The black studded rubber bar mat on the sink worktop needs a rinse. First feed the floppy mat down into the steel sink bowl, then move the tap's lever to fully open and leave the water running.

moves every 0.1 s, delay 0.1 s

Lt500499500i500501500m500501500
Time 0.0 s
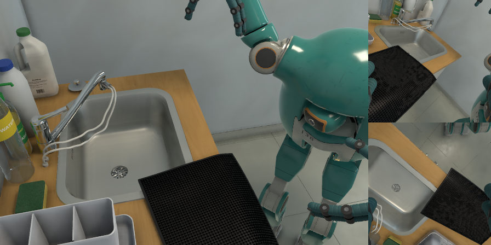C542 R516595452500600501584500446126t500425646i512574647m488574647e526573516 L566623351433529569556459572126t500575645i512426647m488426647e653654342

L500505502503498500500t500491500i500509500m500509500
L500512506508494500500t500488500i500512500m500512500
L501518510512491500500t500489500i500511500m500511500
L502521511514489499500t500491500i500511500m500511500
L501523512514489499500t500493500i500511500m500511500
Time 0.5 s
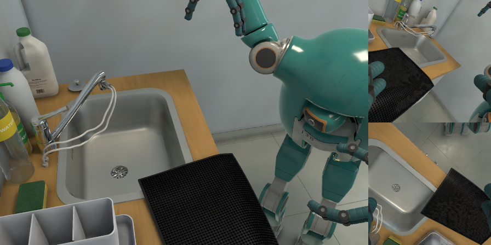C542 R516595452500600501584500446126t500425646i512574647m488574647e526573516 L566629355425519564547447571105t500562646i512440647m488440647e661665344

L501522512514489500500t500494500i500511500m500511500
L501522512515489500500t500494500i500511500m500511500
L501523512515489500500t500494500i500511500m500511500
L501523513515489500500t500493500i500511500m500511500
L500523513515489499500t500492500i500510500m500510500
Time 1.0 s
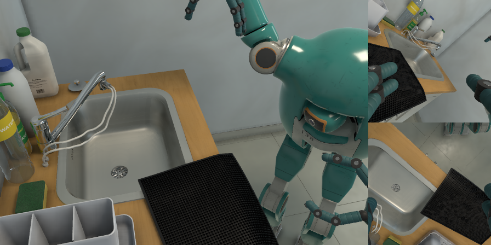C542 R516595452500600501584500446126t500425646i512574647m488574647e526573516 L566641361413504549532428562079t500552646i512456647m488456647e674682354

L500523512514489499500t500491500i500505500m500505500
L500523512514489499500t500491500i500503500m500503500
L501523513515489500500t500491500
L501522513515488500500t500499499i500505499m500505499
L500522513514488499500t500488498i500513498m500513498
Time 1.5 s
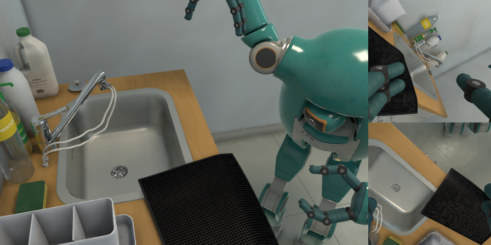C542 R516595452500600501584500446126t500425646i512574647m488574647e526573516 L566652367405495532520414547062t500541646i512462647m488462647e684691362

L500522513514489499500t500495499i500503499m500503499
L500523514515489500500t500499500i500497500m500497500
L500522514515489500500i500493501m500493501
L500522513515489499500
L500524512514489499500
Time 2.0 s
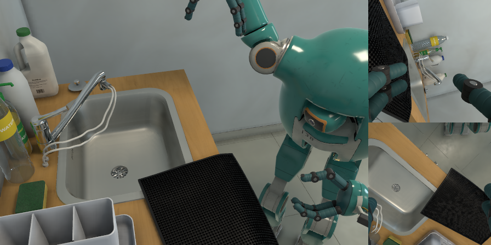C542 R516595452500600501584500446126t500425646i512574647m488574647e526573516 L566664374401491509511404524057t500538645i512464646m488464646e691700376

L500529512514489499500
L499535512514489499500
L498540509511491499500
L497544505506495499500
L496545502503498499500
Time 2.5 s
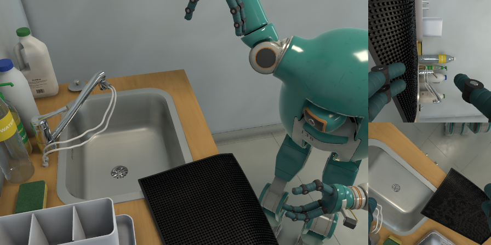C542 R516595452500600501584500446126t500425646i512574647m488574647e526573516 L565685379401493488507400502059t500539645i512463647m488463647e688716411

L496544500
L497537499500500500500
L498528499
L499516499
L500506500
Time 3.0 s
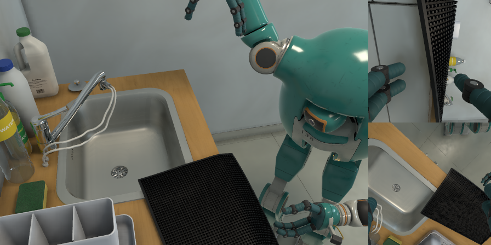C542 R516595452500600501584500446126t500425646i512574647m488574647e526573516 L564702379401493487507400501059t500539645i512463647m488463647e694713404

L500501500
hold
Lt500499500i500501500m500501500
L495498499t500495500i500505500m500505500
L487496498
L480494497t500495500i500505500m500505500
L477493497t500495500i500505500m500505500
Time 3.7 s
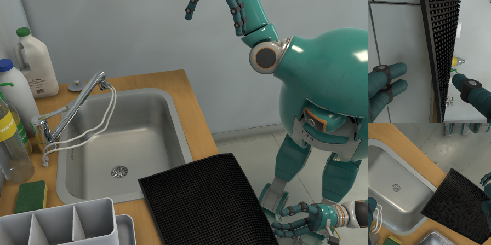C542 R516595452500600501584500446126t500425646i512574647m488574647e526573516 L561701379401493487507400501052t500535645i512466647m488466647e691714405

L478491497t500495500i500505500m500505500
L481489498t500495500i500505500m500505500
L485488498t500495500i500505500m500505500e479505505
L487487498t500495500i500505500m500505500e481503504
L488486498t500495500i500505500m500505500e482503504
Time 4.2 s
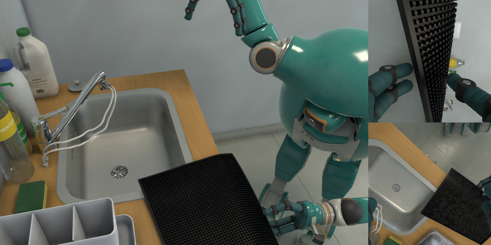C542 R516595452500600501584500446126t500425646i512574647m488574647e526573516 L550695377401493487507400502037t500528645i512473647m488473647e675718408

L490488499t500495500i500505500m500505500
L493492499t500495500i500505500m500505500
Lt500495500i500505500m500505500
Lt500495500i500505500m500505500
Lt500495500i500505500m500505500
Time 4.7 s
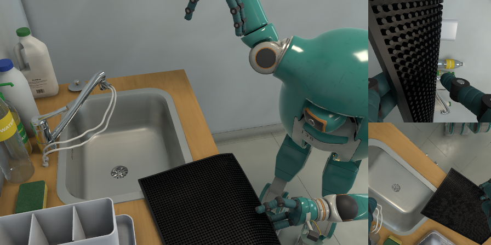C542 R516595452500600501584500446126t500425646i512574647m488574647e526573516 L546691377401493487507400502024t500521645i512479647m488480647e670719409

Lt500495500i500505500m500505500
Lt500495500i500505500m500505500
Lt500495500i500505500m500505500
Lt500495500i500505500m500505500
Lt500495500i500505500m500505500
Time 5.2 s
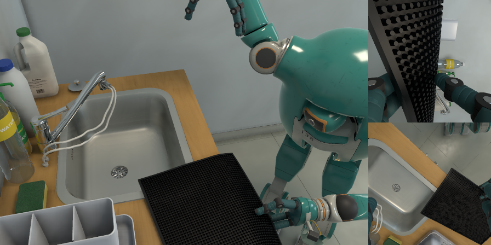C542 R516595452500600501584500446126t500425646i512574647m488574647e526573516 L546691377401493487507400502009t500513645i512486647m488487647e670719409

Lt500495500i500506500m500506500
Lt500494499i500507499m500506499
Lt500498499i500508499m500507499
Li500503499m500508499
hold
Lm500508499
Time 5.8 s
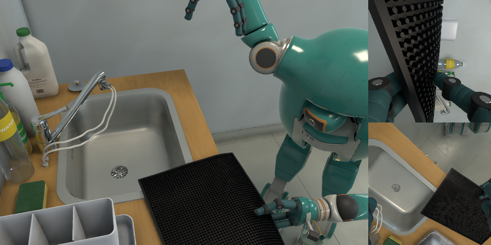C542 R516595452500600501584500446126t500425646i512574647m488574647e526573516 L546691377401493487507400502006t500514647i512490648m488491648e670719409

Lt500492497i500507497m500506497
L499499500t500480491i500517493m500515492
Lt500469482i500525487m500523486
Lt500466479i500528485m500527484
hold
